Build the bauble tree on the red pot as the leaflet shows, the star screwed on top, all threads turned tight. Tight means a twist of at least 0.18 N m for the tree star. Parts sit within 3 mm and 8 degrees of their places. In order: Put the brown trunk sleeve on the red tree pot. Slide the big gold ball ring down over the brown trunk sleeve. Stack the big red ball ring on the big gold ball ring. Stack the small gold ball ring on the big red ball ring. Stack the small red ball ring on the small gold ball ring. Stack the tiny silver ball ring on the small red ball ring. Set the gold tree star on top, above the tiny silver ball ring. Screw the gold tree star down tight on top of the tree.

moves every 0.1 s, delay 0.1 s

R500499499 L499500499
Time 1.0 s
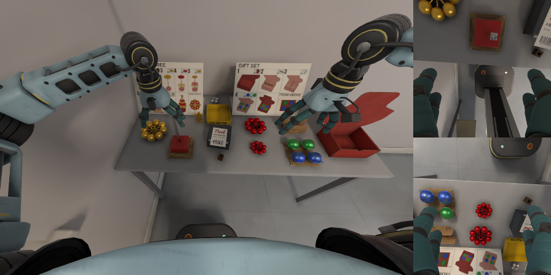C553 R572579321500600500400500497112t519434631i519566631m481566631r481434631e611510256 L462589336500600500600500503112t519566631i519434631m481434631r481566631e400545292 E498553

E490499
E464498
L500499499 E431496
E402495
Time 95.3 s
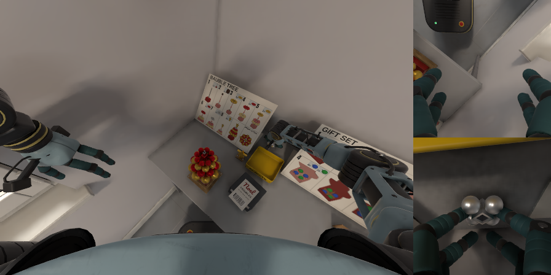C554 R600667366533588534429500571031t519477630i519524630m481510626r481490626e601581283 L417589289501600499400501497103t519560631i519440631m481441631r481559631e372548229 E500554

R499460485500498499500t500504499i500492498m500508503r500492503
R493455469499495500500t500503500i500495499m500511504r500489504
R485452455499492500500t500501500i500496499m500510503r500490503
R472450446499488500500
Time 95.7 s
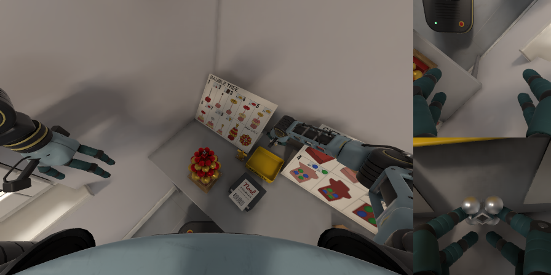C554 R599655361532588535427500569032t519476631i519524630m481516629r481484629e611574276 L417589289501600499400501497103t519560631i519440631m481441631r481559631e373548229 E500554

R461449444500485500500t500503499i500495499m500502500r500498500
R451448448500482500500t500506498i500491498m500496499r500504499
R445448453499481500500t500510497i500486496m500490497r500510497
R440448459499479500500t500511497i500483495m500488496r500512496
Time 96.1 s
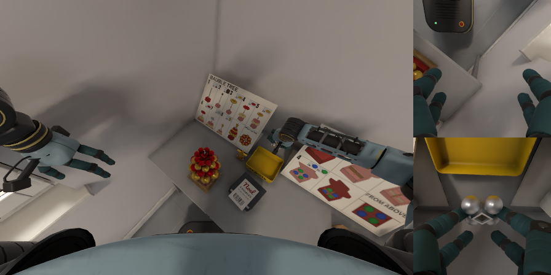C554 R587640345527588540417500556032t519476630i519524630m481518629r481481629e619567267 L417589290501600499400501497103t519560631i519440631m481441631r481559631e372548229 E500554

R438448463499478500500m500492497r500508497
R436448466499476500500t500508498i500486496m500499500r500502500
R434450467499476500500t500505499i500490497m500506502r500495502e496491513
R432451470499476500500t500503499i500494498m500509503r500491503
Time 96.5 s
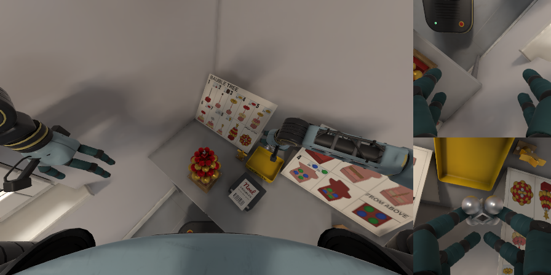C554 R568624334517588544407500536031t519477630i519524630m481510626r481490626e620563266 L417589290501600499400501497103t519560631i519440631m481441631r481559631e372548229 E500554

R430453472500476500500t500502500i500496499m500510503r500490503
R427455475500476500500t500501500i500497499m500508502r500491502
R425458477500476500500t500504500i500494499m500502501r500498501
R422461480500477500500t500507498i500489497m500495498r500505498
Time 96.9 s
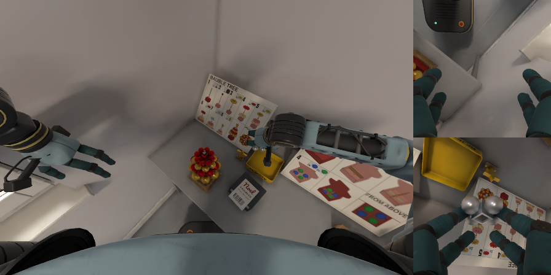C554 R546610326506588547401500512033t519476631i519525630m481520630r481480630e614563277 L417589290501600499400501497103t519560631i519440631m481441631r481559631e372548229 E500554

R419466483499479500500t500511497i500484495m500489496r500511496e447496557
R416472486500481500500t500509497i500485496m500491497r500509497
R416478489500483500500t500507498i500487497m500497499r500503499
R422487491500486501500t500505499i500490498m500503502r500497502
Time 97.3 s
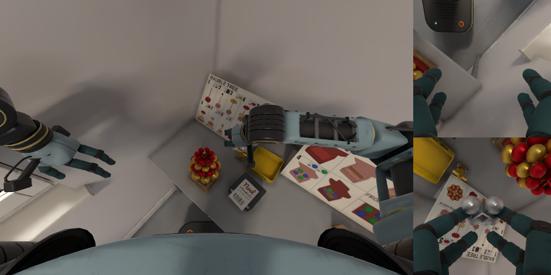C554 R521600322496588547400501490031t519477630i519524630m481511627r481488627e596562294 L417589290501600499400501497103t519560631i519440631m481441631r481559631e373548229 E500554

R431495494500489501500t500503500i500493499m500507503r500493503
R448504496500493501500t500502500i500496499m500509503r500491503
R465510498t500501500i500497499m500508502r500492502
R481510499i500499499m500507501r500493501
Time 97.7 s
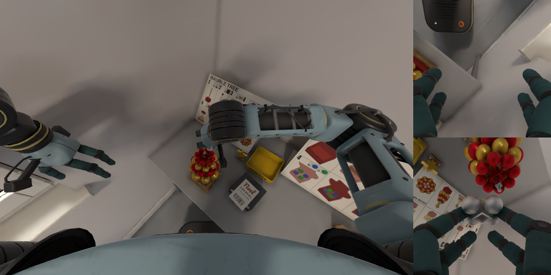C554 R501598320491588546402501479032t519476631i519525631m481518630r481482629e580563302 L417589289501600499400501497103t519560631i519440631m481441631r481559631e373548229 E500554

Ri500498499m500503500r500497500
R498503499t500504499i500493499m500497499r500502499
Rt500508498i500487497m500491498r500509498
Rt500511497i500483495m500486496r500514496
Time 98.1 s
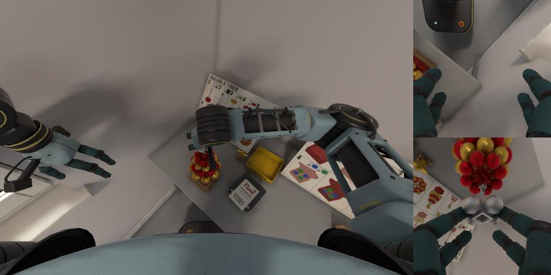C554 R497601320490588546402500478032t519476631i519524631m481519629r481480629e578563303 L417589289501600500400501497103t519560631i519440631m481441631r481559631e373548229 E500554

Rm500489496r500511496
Rt500507498i500489497m500498499r500502499
R502502498500504500500t500504499i500493498m500506502r500494502
R502504498500507500500t500503499i500495499m500510503r500490503
